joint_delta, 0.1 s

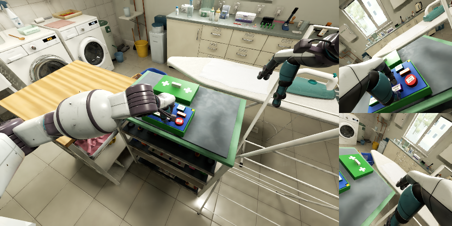R joints 73 61 -30 131 -121 97 -130, 606 -282 277, 0 0 -100, 100 0 0, 119, tips 21 -14 152, 30 130 154, 6 130 155. L joints 70 47 -61 134 30 -84 59, 580 75 86, 7 -3 -100, -97 25 -7, 11, tips 22 -38 153, 23 -83 155, 9 -55 82. Torso joints 477. Camera 194 11 575, 64 9 -77, 14 -99 0

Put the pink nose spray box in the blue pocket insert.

L509498507505513489499514t500511500i499492500m500500507
